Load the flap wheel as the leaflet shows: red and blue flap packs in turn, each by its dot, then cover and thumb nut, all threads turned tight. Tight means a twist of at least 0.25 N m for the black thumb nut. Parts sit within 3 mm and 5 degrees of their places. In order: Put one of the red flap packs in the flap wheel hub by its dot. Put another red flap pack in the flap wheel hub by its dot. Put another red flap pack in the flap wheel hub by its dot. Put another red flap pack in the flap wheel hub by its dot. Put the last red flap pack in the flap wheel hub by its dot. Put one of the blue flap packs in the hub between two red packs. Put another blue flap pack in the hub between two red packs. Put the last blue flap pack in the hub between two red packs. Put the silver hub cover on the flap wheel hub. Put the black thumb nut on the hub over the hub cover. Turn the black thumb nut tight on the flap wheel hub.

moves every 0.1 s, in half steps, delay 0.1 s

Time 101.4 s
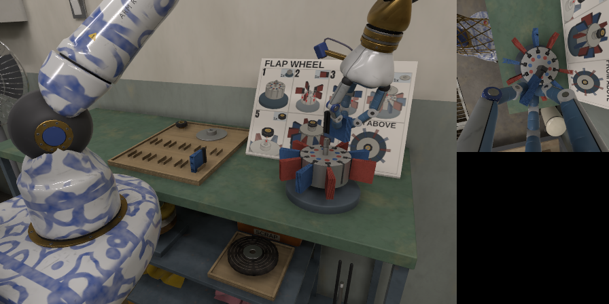C525 R562558395480595523587507549006t500482646i507504644m495504646e496486387

R517542488500494498500
R506528497
R502514500t500515493i494493496m507485493
R500504502500502498500
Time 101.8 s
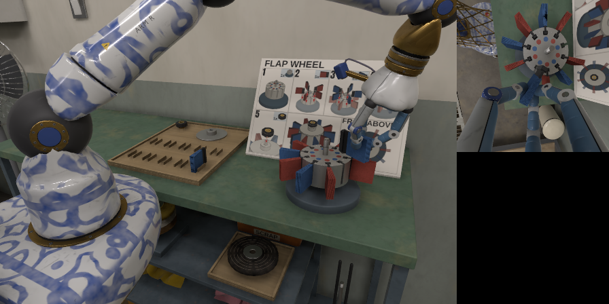C525 R566566393479595523585506552006t500482646i507504644m495504646e499490386

hold
hold
hold
R496510498
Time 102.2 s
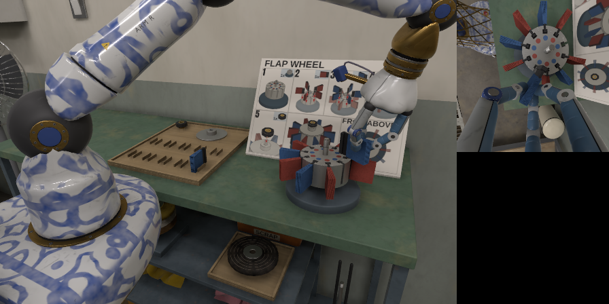C525 R566567393480595523585506552006t500482646i508504644m495504646e499489386

R494520497502500502500
R496522498
R498516498
R498512500
